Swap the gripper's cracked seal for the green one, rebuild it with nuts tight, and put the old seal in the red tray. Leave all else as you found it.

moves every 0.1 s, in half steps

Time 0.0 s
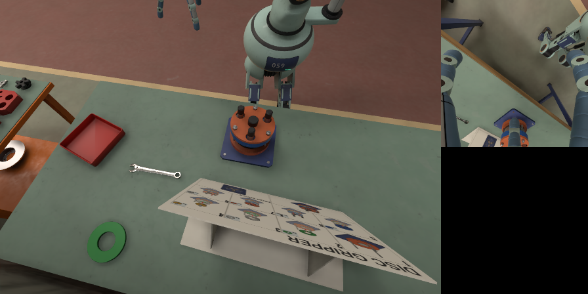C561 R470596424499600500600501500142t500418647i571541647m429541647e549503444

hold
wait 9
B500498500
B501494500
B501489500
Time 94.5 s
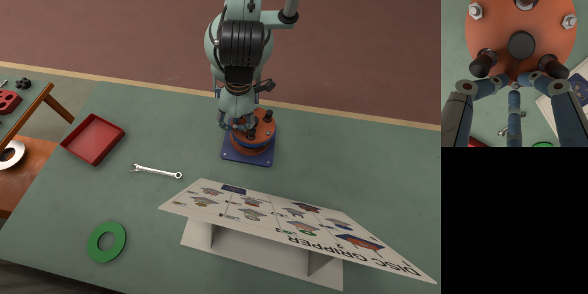C561 R509623330500600499488499401018t500483646i515505646m485509647e517516405

R501502498500606500500i501504501
R500500500500604500500i501502500
R500500500500604500500
R500500500500606500500i500499500
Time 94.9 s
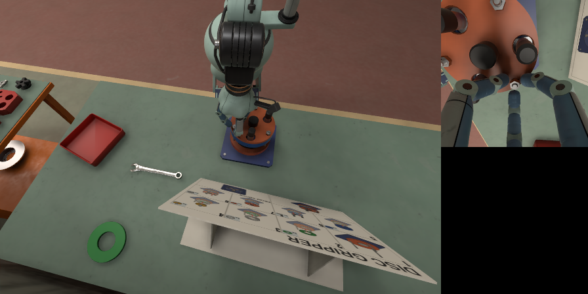C561 R509623330500600499415499447019t500483646i515509646m485509647e517516405

R500500500500604500500
R500500500500604500500
R500500500500604500500
R500500500500602500500
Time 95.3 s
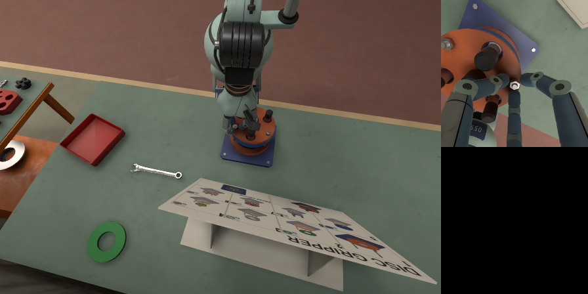C561 R509623330500600499403500523019t500483646i515508647m485509647e517516405

R500500500500602500500
R500500500500604500500
R500500500500606500500
R502500501500606500500
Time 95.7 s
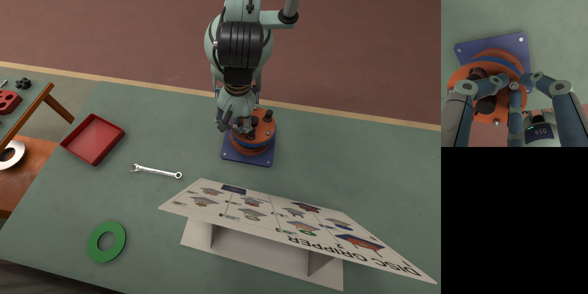C561 R509623329500600499446501584017t500483646i515508647m487509646e517516405

R502502501500598500500
R500502500500560500500
R500504500500522500500t500505500i495498500m504498500
hold
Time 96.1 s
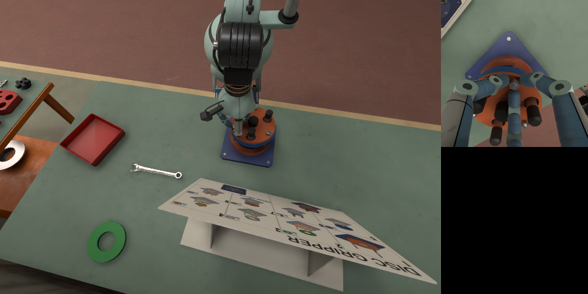C561 R509623329501600499491501600017t500484647i515508647m485508647e517516405

Rt500505500i498499500m505498500
Rt500499500i500500499m505497500
Rt500503498i494497497m504498498
Rt500506497i490495495m506496496
R500502500500492500500m505497496
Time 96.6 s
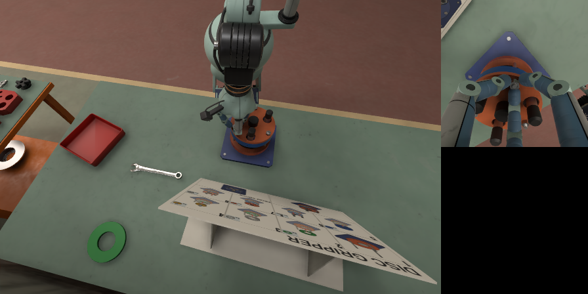C561 R509623330500600499491501600013t500486647i514507647m488506647e517516405

R500502500500456500500t500505498i491497496
R500500500500418500500t500505498
R500500500500400500500i494497498m506497497
R500500500500396500500
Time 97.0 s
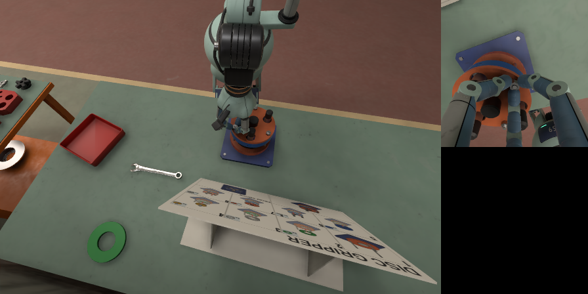C561 R509623329500600499452501588011t500487646i512507646m488506646e517517404

R499500502498394499500m507498497
R499500502498396499500
R499500502500396500500
R500500500500396500500
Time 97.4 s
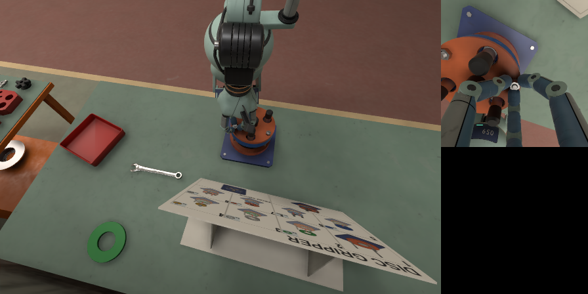C561 R509623330500600499402500517011t500487646i512507647m488506646e517516405

R500502500500396500500
R500502500500396500500
R500500500500396500500
R500500500500396500500
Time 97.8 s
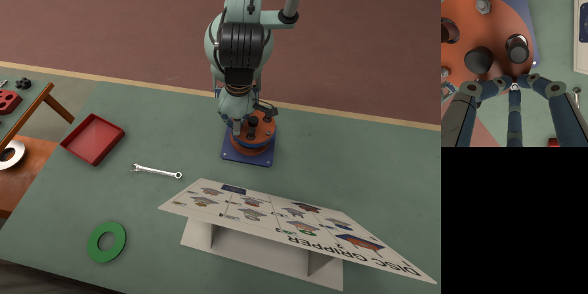C561 R509623330500600499413499451009t500488646i511506647m489507646e517516405

R500500500500396500500
R500500500500396500500
R500500500500396500500m505496497
R500500500500396500500
